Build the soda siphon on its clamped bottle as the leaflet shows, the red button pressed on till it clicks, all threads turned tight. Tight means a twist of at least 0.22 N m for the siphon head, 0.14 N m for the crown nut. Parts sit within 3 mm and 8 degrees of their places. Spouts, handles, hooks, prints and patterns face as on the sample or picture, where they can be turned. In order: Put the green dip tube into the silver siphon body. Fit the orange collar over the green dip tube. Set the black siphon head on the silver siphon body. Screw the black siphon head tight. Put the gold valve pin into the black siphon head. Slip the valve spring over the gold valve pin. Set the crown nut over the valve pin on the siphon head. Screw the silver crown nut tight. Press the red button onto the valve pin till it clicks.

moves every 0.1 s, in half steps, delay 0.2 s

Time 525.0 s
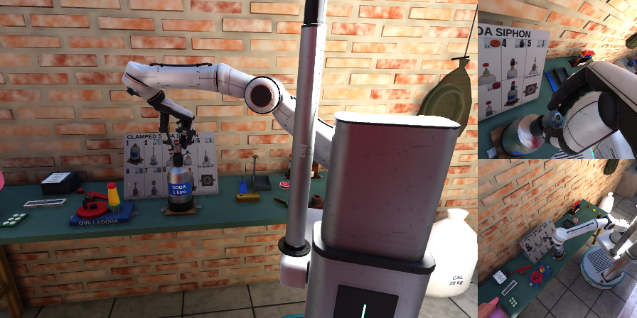C521 R439583504502600499569499573031t522538676i534589678m508591678r486561580l469559572e519525448

R501498496501428503500t500499501r500499504l501499504
R501498496501420504500r500496506l500501505
R503500497499414504500r500498507
R504500499499412502500r500499506l500500502
R503498497499412504500r500500503l501500502
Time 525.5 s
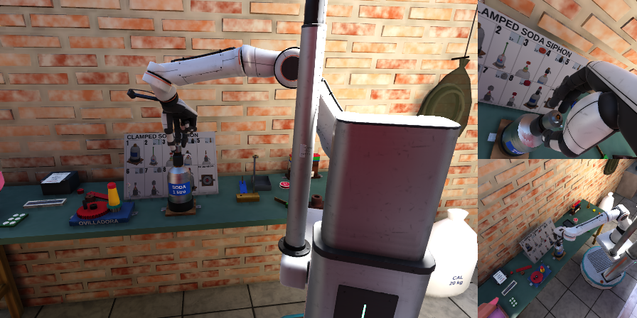C521 R439583504502600500512500599044t521533677i534598678m508599678r486558587l469557579e539507443

R503498497499418504500
R503498499501432504500r500500501l501500502
R502498501501454504500l500499501
Rl500499501
R503498499499496504500l500499501
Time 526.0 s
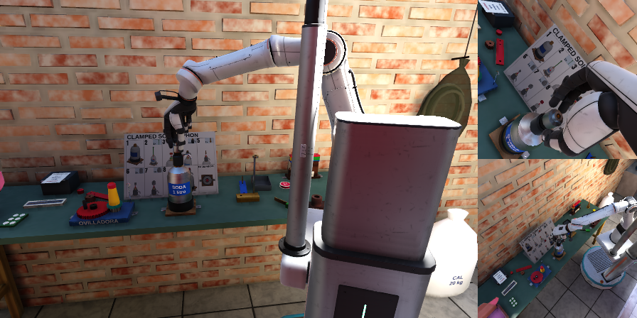C521 R439584504503600500440502580043t522534677i534598678m508599678r486557594l469557583e556499441

Rl501499501
hold
R502500501500502500500t500506500i499496501m501494500
R502500501500506500500t500512500i499490501m501489500
R503500499500506500500t500513500i500489500m500488500
